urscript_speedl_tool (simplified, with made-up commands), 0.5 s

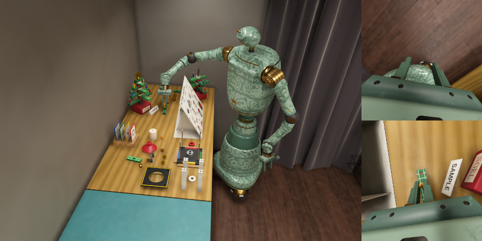R -131 1103 1856, -2 89 -45, -100 0 3, 10. L 680 1458 1481, 13 98 -15, -87 5 -48, 54. Base. Camera 1954, 0 56 83, 100 0 0

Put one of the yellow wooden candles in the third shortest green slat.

right: speedl(in_tool([-0.004, 0.000, 0.028, 0.00, 0.00, 0.00]), a=5)
right: rq_move(255)
left: speedl(in_tool([0.000, 0.000, 0.000, 0.00, 0.00, 0.00]), a=5)
left: rq_move(130)
set_base([0.000, 0.000, 0.000])
